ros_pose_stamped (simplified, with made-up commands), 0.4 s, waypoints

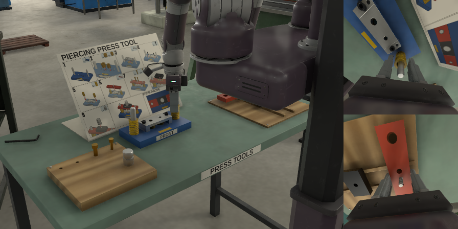R 450 -403 7, 0 1 -100, 100 -7 0, 50. L 463 -50 45, -1 0 -100, 70 -71 -1, 41. Base. Camera -466 813 594, 67 -61 -42, -68 -73 -2
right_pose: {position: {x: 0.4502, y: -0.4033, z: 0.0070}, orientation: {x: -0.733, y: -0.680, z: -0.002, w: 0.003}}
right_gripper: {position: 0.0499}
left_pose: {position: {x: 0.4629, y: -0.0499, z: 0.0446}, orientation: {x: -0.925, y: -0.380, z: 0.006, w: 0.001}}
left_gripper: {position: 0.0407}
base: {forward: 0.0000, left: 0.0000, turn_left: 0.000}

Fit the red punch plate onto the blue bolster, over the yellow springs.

right_pose: {position: {x: 0.4564, y: -0.3902, z: 0.0555}, orientation: {x: -0.733, y: -0.681, z: -0.002, w: 0.002}}
right_gripper: {position: 0.0397}
left_pose: {position: {x: 0.4627, y: -0.0502, z: 0.0860}, orientation: {x: -0.925, y: -0.380, z: 0.007, w: 0.001}}
base: {forward: 0.0001, left: 0.0000, turn_left: 0.000}
